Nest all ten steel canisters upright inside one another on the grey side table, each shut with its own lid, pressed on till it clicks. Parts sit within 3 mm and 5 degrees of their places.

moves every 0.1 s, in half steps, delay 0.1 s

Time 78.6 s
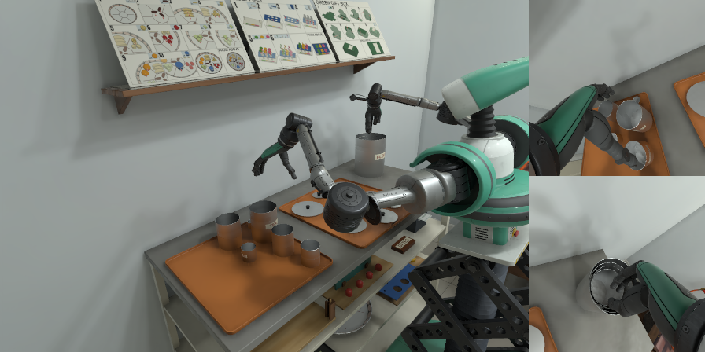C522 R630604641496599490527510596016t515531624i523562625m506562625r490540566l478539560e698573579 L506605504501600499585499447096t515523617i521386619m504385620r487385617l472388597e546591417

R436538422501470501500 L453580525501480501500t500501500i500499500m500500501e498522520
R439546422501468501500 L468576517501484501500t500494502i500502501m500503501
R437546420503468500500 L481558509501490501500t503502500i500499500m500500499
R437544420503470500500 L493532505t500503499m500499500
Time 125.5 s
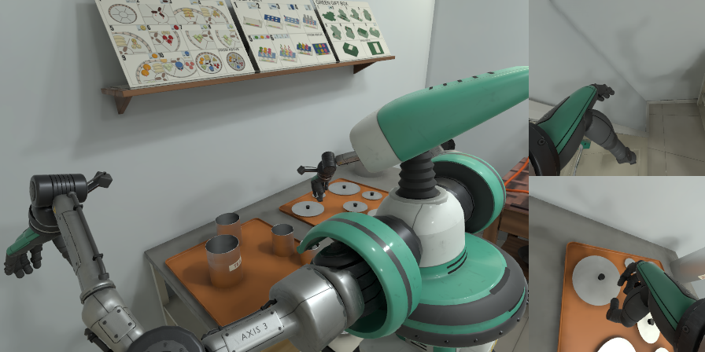C522 R550650546500600497487503599015t517526606i517568608m507544574r490540566l479539560e631577493 L396594374500600500595500469096t515521618i521386619m504385620r488385617l472388597e469585311

R518510601506496503500
R518510601506496503500
R520512603504496501500
R518518601504496501500
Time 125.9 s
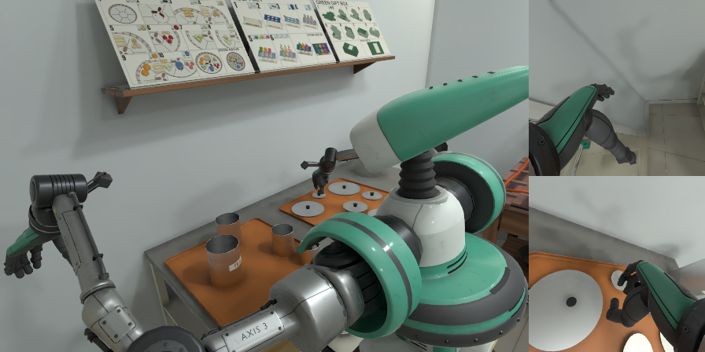C522 R555652569500600500483500599015t517526606i517568608m507544574r490540566l479539560e626580494 L396594374500600500595500469096t515521618i521386619m504385620r488385617l472388597e469585311

R512526584506496503500
R508536556
R503530530504498501500
R498516511
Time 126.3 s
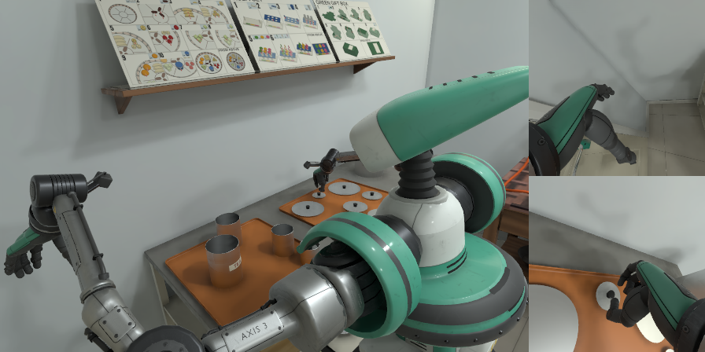C522 R559658585500600502481498598015t517526606i517568608m507544574r490540566l479539560e615587495 L395594375500600500595500469096t515521618i521386619m504385620r488385617l472388597e469585311

hold
hold
hold
hold
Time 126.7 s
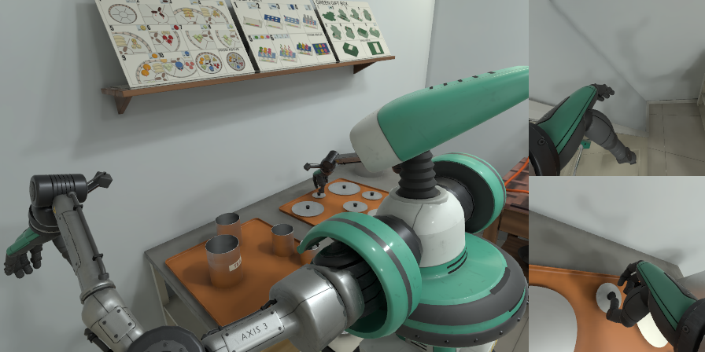C522 R558659586500600503480497598015t517526606i517568608m507544574r490540566l479539560e613589495 L396594374500600500595500469096t515521618i521386619m504385620r488385617l472388597e469585311

hold
R499498499
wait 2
R500500500
hold
R500502500t500503500i500497500
R503516497t500505500i500495500
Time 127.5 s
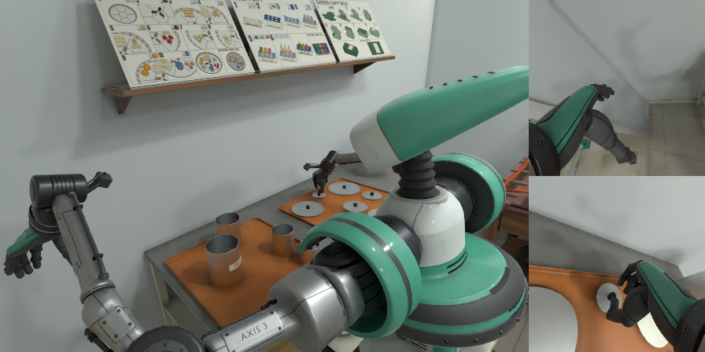C522 R558659586500600503480497598015t517526606i517568608m507544574r490540566l479539560e613589495 L396594374500600500595500469096t515521618i521386619m504385620r488385617l472388597e469585311

R504528496
R504524498i501495500r500500501
R501514499i501495500
R500506500t500501500i501495500
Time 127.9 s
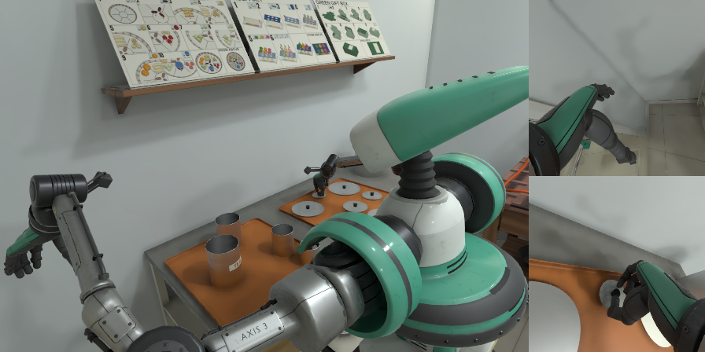C522 R559664585500600503480497598008t517531606i518563608m507544574r490540566l479539560e613591495 L396594374500600500595500469096t515521618i521386619m504385620r488385617l472388597e469585311

R500502500t500502500i500499500
Rt500500499i500498499r500500499l500500499
Rt501503498i501496497m500500498r500500497l500500497
Rt501506497i501493496m500500497l501500497
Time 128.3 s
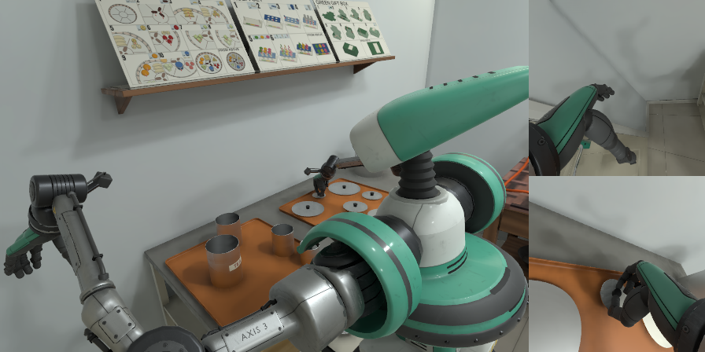C522 R559664585500600503480497598006t517531606i518560608m507544574r490540566l479539560e613591495 L396594374500600500595500469096t515521618i521386619m504385620r488385617l472388597e469585311

Rm500500497r500500497
Rt500506498i501492498m500500497r500500497l501501497
Rt500506498m500500497
Ri501492497m500500497r500500497
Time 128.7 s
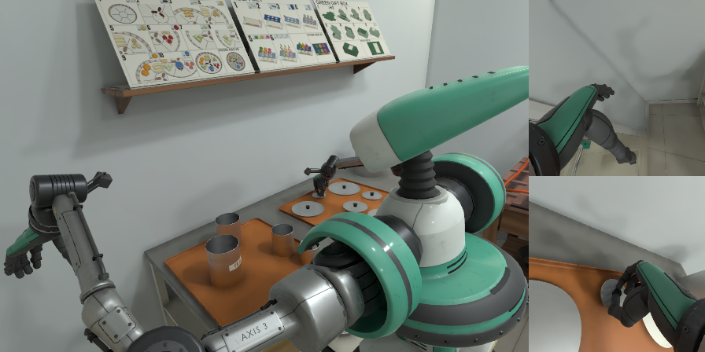C522 R558664585500600503480497598003t518533606i518559608m507544570r491540562l479540556e613591495 L396594374500600500595500469096t515521618i521386619m504385620r488385617l472388597e469585311

Rm500500497r500500497l500500498
R500486494
R498460485500502500500m500500497r500501497l500500498
R493442463500504500500
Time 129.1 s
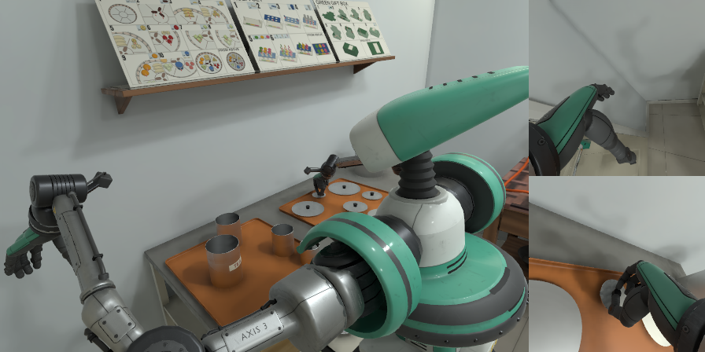C522 R558662584500600503480497598003t518533606i518559608m507544566r491540559l479540554e614590495 L395594375500600500595500469096t515521618i521386619m504385620r488385617l472388597e469585311

R485446431500504500500m500500497l500501498
R479458407500504500500m500501498r499501499e551458495
R478472398499506499500e544464491
R477482395497506500500e534478493
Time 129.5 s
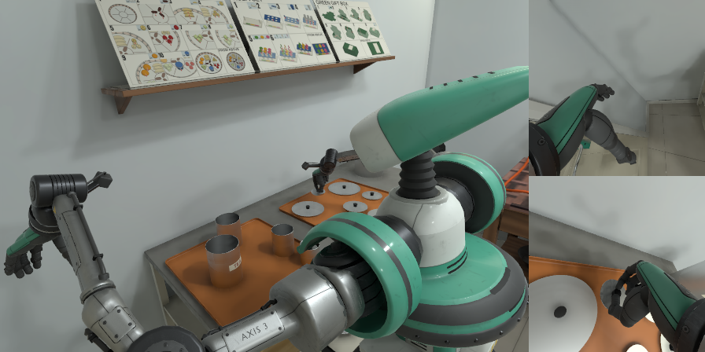C522 R555652569500600504484496599004t518533606i518559608m507544563r490541557l479541552e624581494 L396594374500600500595500469096t515521618i521386619m504385620r488385617l472388597e469585311

R476486393497504500500r500501499l500501499e528486493
R476486393499504499500e515484495
R476486393499506499500
R475486395499506499500
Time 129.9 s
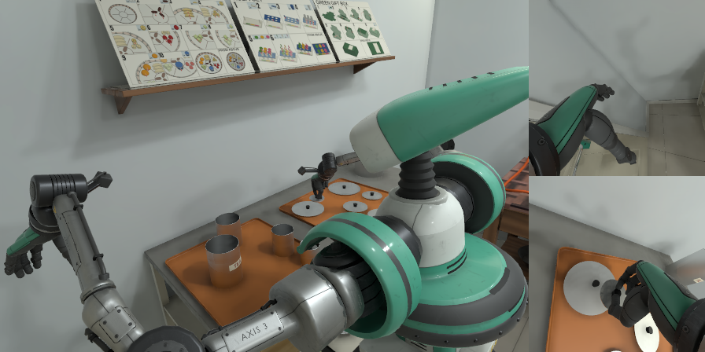C522 R550649546500600504488496599004t518533606i518559608m507545563r490542556l478542551e631577493 L396594375500600500595500469096t515521618i521386619m504385620r488385617l472388597e469585311

R475486395497504500500
R476486393497504500500
R476486393499506499500
R475488392499506499500
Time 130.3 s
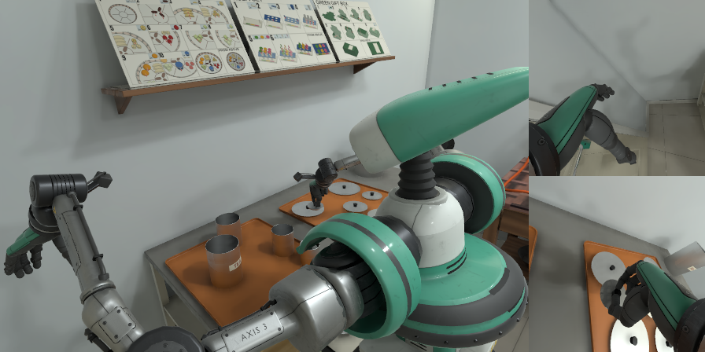C522 R544646523499600504492496600004t518533606i518559608m507545563r490542556l478542551e630575493 L396594374500600500595500469096t515521618i521386619m504385620r488385617l472388597e469585311

R473488393499506499500e455478502
R473486393
R475486392497504497500
R476488393497506497500
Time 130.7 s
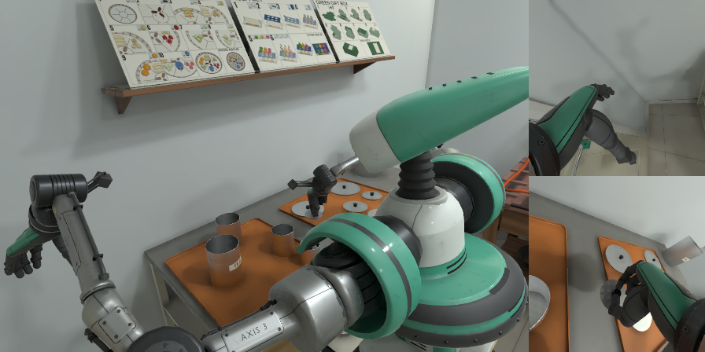C522 R539643500499600504496496600004t518533606i518559608m507545563r490542556l478542551e621571493 L396594374500600500595500469096t515521618i521386619m504385620r488385617l472388597e469585311

R476488393499506499500
R475490392497506500500
R475494392497506500500
R478506406
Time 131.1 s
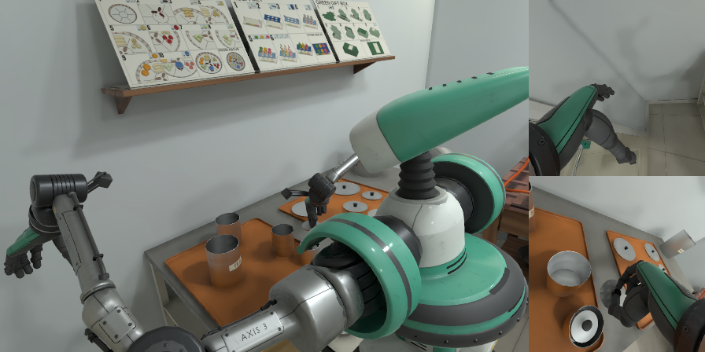C522 R534640477500600503501497600004t518533606i518559608m507545563r490542556l478542551e606568492 L396594374500600500595500469096t515521618i521386619m504385620r488385617l472388597e469585311

R485522434499502499500
R491526462499502499500
hold
R500502497
